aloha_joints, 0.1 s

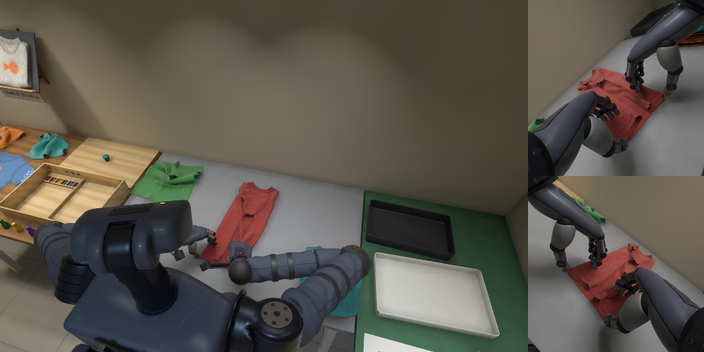R joints 67 32 -105 140 12 -85 101, 348 -7 47, 6 20 -98, 96 26 12, 46, tips 14 16 124, 21 77 125, 4 78 126, -13 78 122, -27 80 109. L joints 41 61 -73 141 24 -55 59, 362 102 46, 2 -21 -98, -86 49 -12, 46, tips 15 -16 124, 21 -77 125, 4 -78 125, -13 -78 122, -27 -80 109. Torso joints 640. Base. Camera -121 -270 1020, 66 20 -72, 27 -96 -2
[0.711, 1.068, -1.282, 2.469, 0.425, -0.962, 1.034, 0.48, 0.015, -0.016, 0.124, 0.021, -0.077, 0.125, 0.004, -0.078, 0.125, -0.013, -0.078, 0.122, -0.027, -0.080, 0.109, 1.173, 0.551, -1.832, 2.440, 0.217, -1.485, 1.770, 0.48, 0.014, 0.016, 0.124, 0.021, 0.077, 0.125, 0.004, 0.078, 0.126, -0.013, 0.078, 0.122, -0.027, 0.080, 0.109, 0.640, 0.000, 0.000, 0.000]

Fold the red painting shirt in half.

[0.702, 1.065, -1.285, 2.462, 0.412, -0.955, 1.034, 0.48, 0.015, -0.017, 0.124, 0.021, -0.077, 0.125, 0.004, -0.077, 0.125, -0.013, -0.078, 0.122, -0.027, -0.080, 0.109, 1.165, 0.553, -1.838, 2.433, 0.205, -1.477, 1.769, 0.48, 0.015, 0.017, 0.124, 0.021, 0.077, 0.125, 0.004, 0.078, 0.126, -0.013, 0.078, 0.122, -0.027, 0.080, 0.109, 0.640, 0.000, 0.000, 0.000]
